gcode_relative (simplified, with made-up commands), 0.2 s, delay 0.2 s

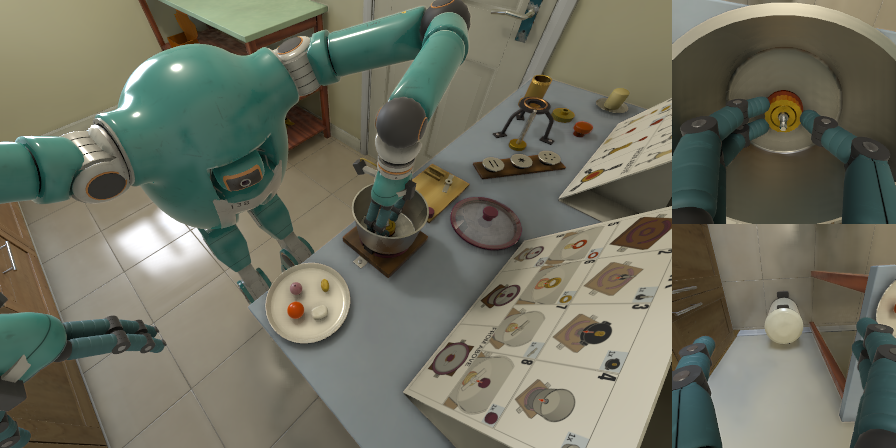R 426 -368 1053, 0 0 -100, 0 100 0, 126, tips 0 -75 146, 12 74 147, -12 74 147. L 461 131 926, 1 0 -100, -9 100 0, 28, tips 0 24 145, 12 -21 147, -12 -21 147. Base. Camera 683 -198 1422, -47 40 -79, 69 72 -5

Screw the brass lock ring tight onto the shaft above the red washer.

T2 G91 G1 X0.0 Y0.0 Z0.0 A0.0 B0.0 C0.0 S1.5
T2 M100 (thumb) 0.0 0.5 0.8
T2 M100 (index) 0.0 0.8 -0.3
T2 M100 (middle) 0.0 1.6 -1.2
